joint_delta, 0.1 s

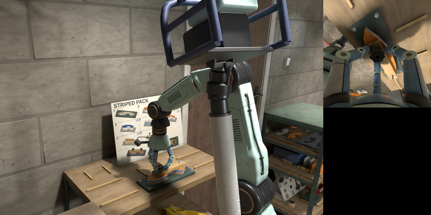R joints 2 -1 116 0 54 65, 367 -11 923, -1 0 -100, 40 -92 0, 40, tips 0 -28 146, 24 14 147, -24 14 146. Torso joints 140. Base. Camera -340 767 1480, 64 -72 -27, -74 -67 2

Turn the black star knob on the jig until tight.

R500500501499498205501t500500500i500500500m500500500
